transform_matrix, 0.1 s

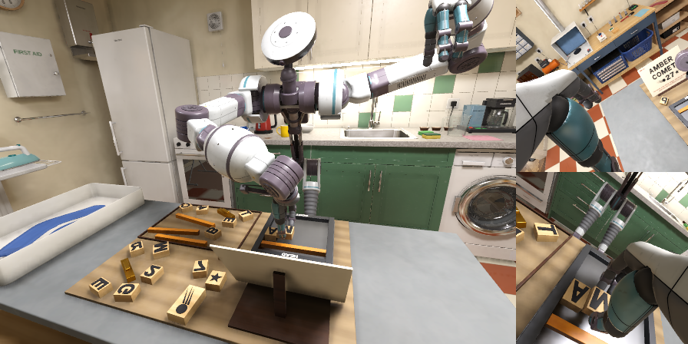R 636 83 875, -5 0 -100, -100 -2 5, 40, tips 22 28 153, 30 88 155, 6 88 155. L 535 450 1346, 0 0 -100, -100 0 0, 119, tips 21 14 152, 30 -130 154, 6 -130 154. Base. Camera 1287 231 1288, -90 -31 -32, -31 95 -5
right matrix: 0.018 -0.999 -0.050 0.636 -1.000 -0.018 0.005 0.083 -0.005 0.049 -0.999 0.875; gripper: 0.040; thumb: 0.022 0.028 0.153; index: 0.030 0.088 0.155; middle: 0.006 0.088 0.155
left matrix: 0.000 -1.000 -0.003 0.535 -1.000 0.000 0.001 0.450 -0.001 0.003 -1.000 1.346; gripper: 0.119; thumb: 0.021 0.014 0.152; index: 0.030 -0.130 0.154; middle: 0.006 -0.130 0.154
base: 0.000 0.000 0.000

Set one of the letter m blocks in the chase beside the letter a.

right matrix: 0.018 -0.999 -0.048 0.635 -1.000 -0.019 0.004 0.080 -0.005 0.048 -0.999 0.863; gripper: 0.025; thumb: 0.023 0.041 0.150; index: 0.029 0.079 0.153; middle: 0.006 0.083 0.152
